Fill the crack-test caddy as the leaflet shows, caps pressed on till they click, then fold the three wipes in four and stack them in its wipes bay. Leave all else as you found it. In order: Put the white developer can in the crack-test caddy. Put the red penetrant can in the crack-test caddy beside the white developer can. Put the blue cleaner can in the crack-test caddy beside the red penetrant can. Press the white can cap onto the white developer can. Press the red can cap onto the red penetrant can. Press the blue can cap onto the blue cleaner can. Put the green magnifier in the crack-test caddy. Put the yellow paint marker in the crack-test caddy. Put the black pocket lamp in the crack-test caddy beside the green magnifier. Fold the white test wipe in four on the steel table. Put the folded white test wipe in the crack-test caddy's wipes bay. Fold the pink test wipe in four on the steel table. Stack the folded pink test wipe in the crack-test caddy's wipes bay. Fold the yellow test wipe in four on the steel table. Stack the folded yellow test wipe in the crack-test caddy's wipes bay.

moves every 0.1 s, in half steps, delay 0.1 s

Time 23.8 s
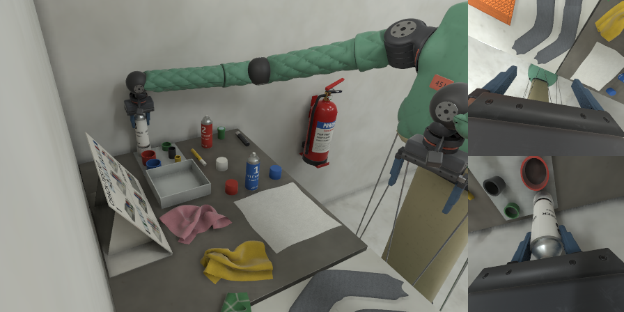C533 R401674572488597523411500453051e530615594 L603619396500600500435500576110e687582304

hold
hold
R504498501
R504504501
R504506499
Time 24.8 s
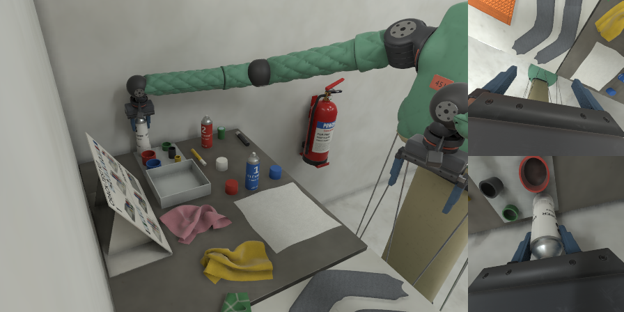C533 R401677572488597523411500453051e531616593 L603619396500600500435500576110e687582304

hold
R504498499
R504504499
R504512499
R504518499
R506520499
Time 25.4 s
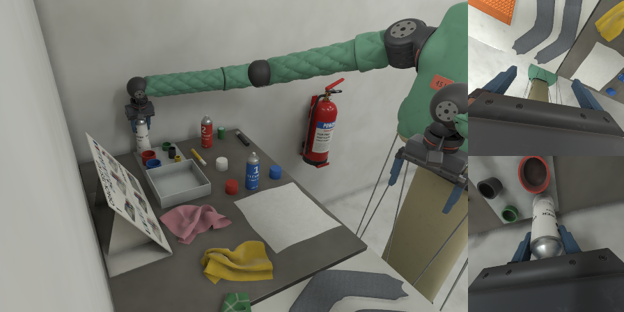C533 R401680573488597523411500453051e531618592 L603619396500600500435500576110e687582304

R506520499
R504520499
R504518499
R506514501
R506510501
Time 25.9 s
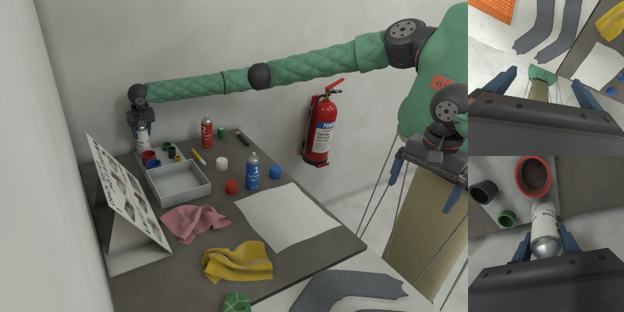C533 R401686572488597523411500453051e531620591 L603619396500600500435500576110e687582304

R504512501
hold
hold
hold
R504504501
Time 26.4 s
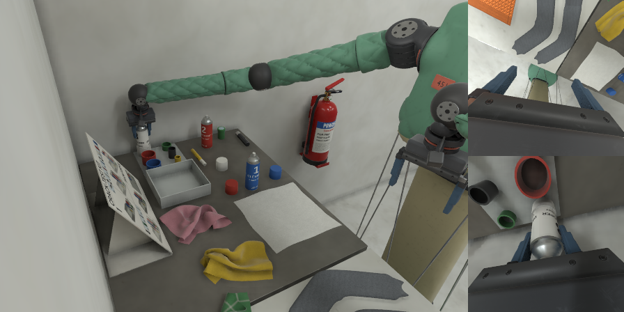C533 R401686572488597523412500453051e531620590 L603619396500600500435500576110e686582304

R504498501
R504496501
R504498501500500500519
R506498501
hold
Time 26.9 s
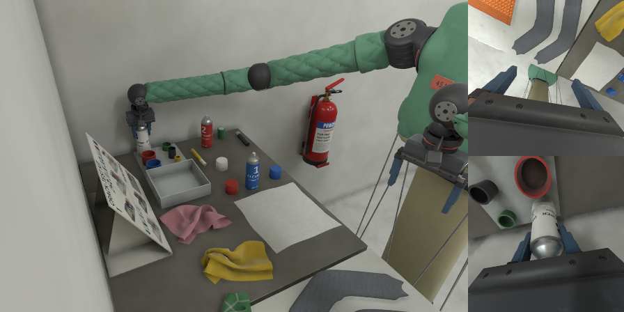C533 R401686572488597523412500453059e531620590 L603619396500600500435500576110e687582304

hold
hold
hold
R504472499
R504448499
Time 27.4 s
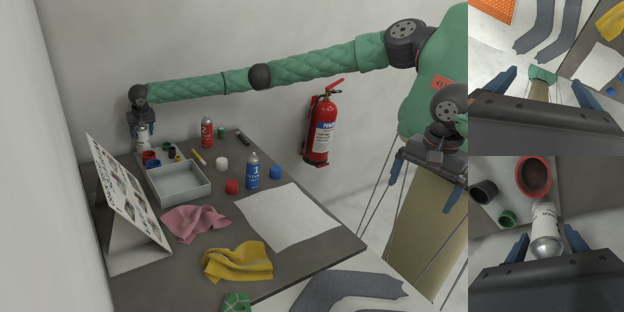C533 R401685572488597523412500453070e531620591 L603619396500600500435500576110e687582304

R502418502
R506400501e485464499
R519398504e493464514
R537408511500502500503
R565442522
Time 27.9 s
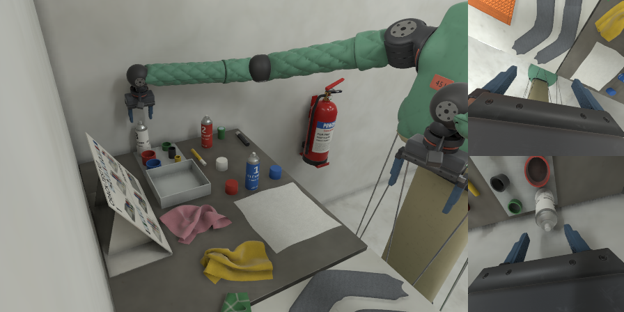C533 R404662574488597523411500454070e533612601 L603619396500600500435500576110e687582304

R592478531500500500505
R603498537
R605500536e556482589
R605500534
R607502536500500498503
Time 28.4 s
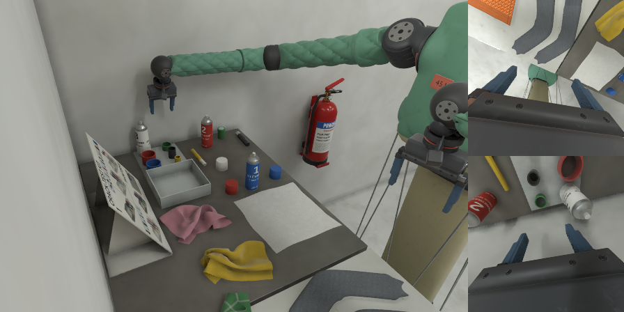C533 R429660582487596524412499453075e549606628 L603619397500600500435500576110e687582304

R605502534
R605502534
R605500536498502498500
R605502536498502498504
R603506535
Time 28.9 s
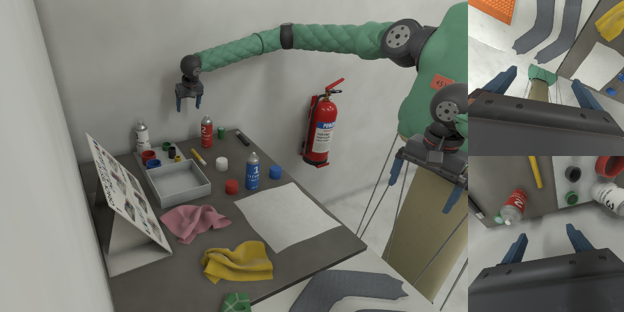C533 R456661591487596523411500454082e566584649 L603619396500600500435500576110e687582304

R596514532
R568534523
R535554511
R515568503
R506570501
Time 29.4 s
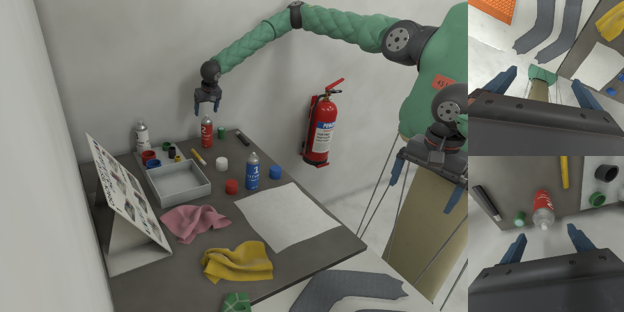C533 R470672596488597523411500454082e571572654 L603619396500600500435500576110e687582304

R504568501
R504562501
R506550501
R504534499
R504518499
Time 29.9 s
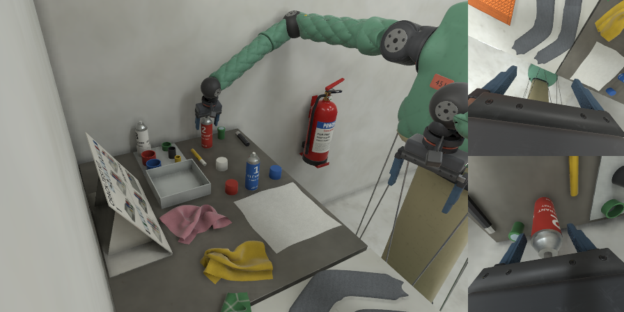C533 R470687596488597523411500454082e570581652 L603619396500600500435500576110e687582304

hold
R502496500
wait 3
R504496499500500500460
R504496499500500500460
R502496500500500500460
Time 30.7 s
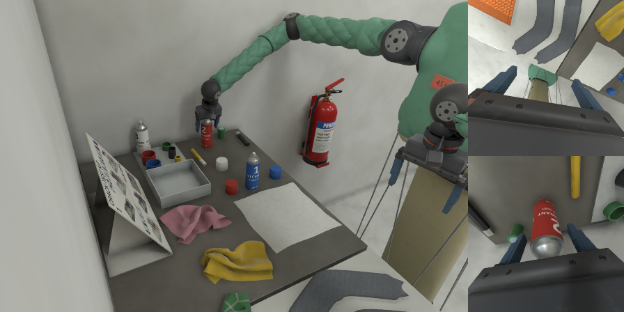C533 R470688596488597523411500454082e570582652 L603619396500600500435500576110e687582304

hold
R504496499500500500460
R504496499500500500490
R504496499500500500490
R504496499500500500490
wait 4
R502474502
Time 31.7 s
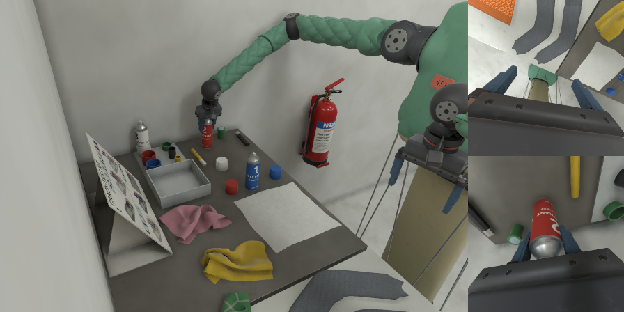C533 R470688596488597523411500454051e570581652 L603619396500600500435500576110e687582304

R502448502
R500414500
R499398494
R480394483
R457416470
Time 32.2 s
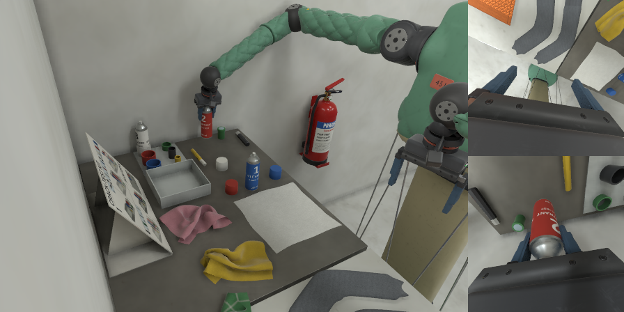C533 R468669595488597523411500454051e571572654 L603619396500600500435500576110e687582304

R432450454
R418482445e443636440
R413498440
R412496438
R416496437
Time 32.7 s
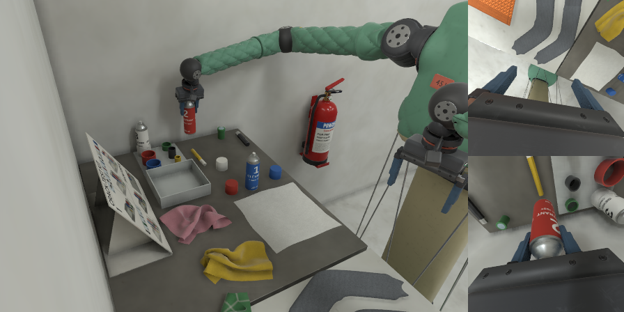C533 R447663582489597522411501454051e559599640 L602619396500600500435500576110e687582304

R416494437
R417494439
R412496436
R410498438e425536378
R410500438e426522374
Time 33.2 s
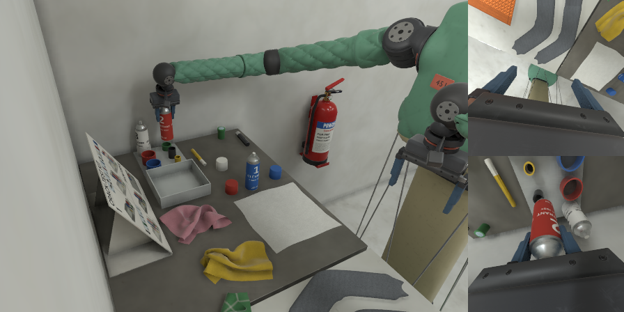C533 R423663565489597522411501454051e541615613 L603619396500600500435500576110e687582304

R424506448
R440516455
R466528474
R488534490
R500532500
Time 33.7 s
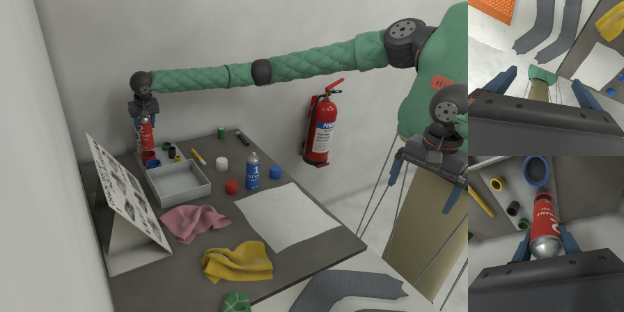C533 R410670556489597523411500454051e533618596 L603619396500600500435500576110e687582304

R504522499
R504510499
hold
hold
hold
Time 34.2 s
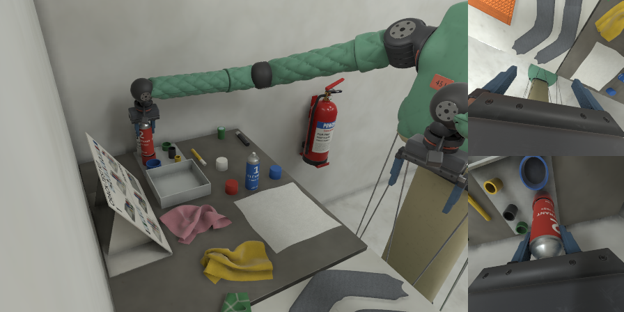C533 R409674556488597523411500454051e533620595 L603619396500600500435500576110e687582304

R504496501
R505502503
R502504502
R502506500
R504506499
R504506499
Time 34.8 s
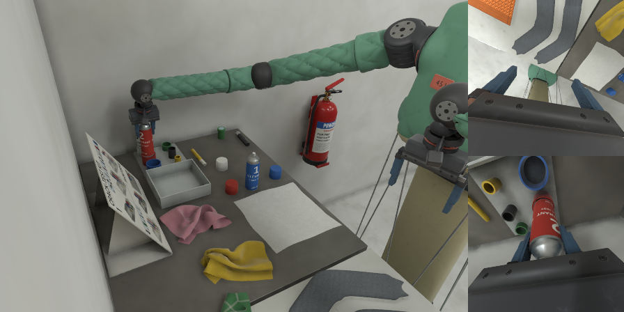C533 R409676556489597523411500454051e533620595 L603619396500600500435500576110e687582304

R504500499
hold
hold
hold
R504498499
R504504499
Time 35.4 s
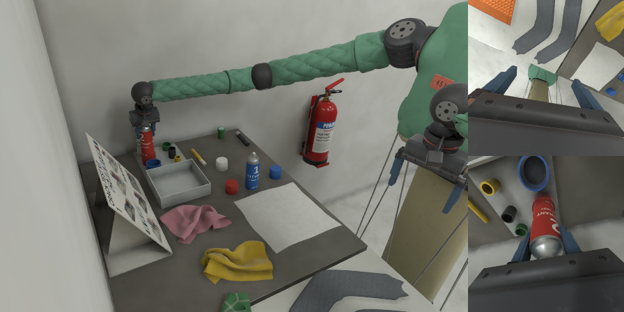C533 R409677556488597523411500454051e533621594 L603619396500600500435500576110e687582304

R504512499
R504516499
R504518499
R504518499
R504520499
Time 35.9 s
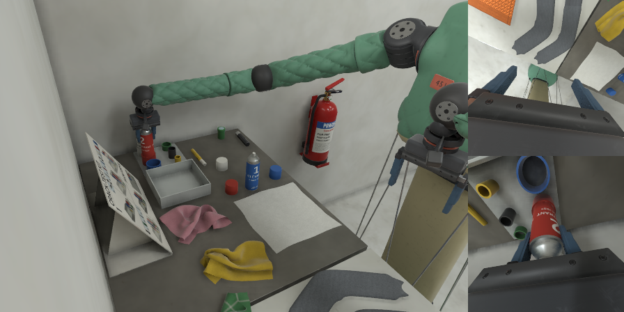C533 R409682556488597523411500454051e534623593 L603619396500600500435500576110e687582304

R504518501
R504512501
R502506500
hold
R502504500
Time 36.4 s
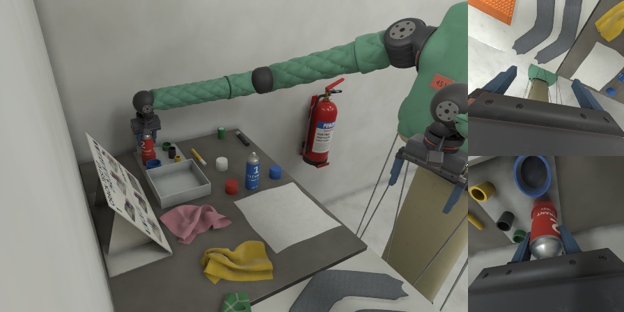C533 R410686556488597523411500454051e534624592 L603619396500600500435500576110e687582304

hold
hold
R502500500
R504496499
hold
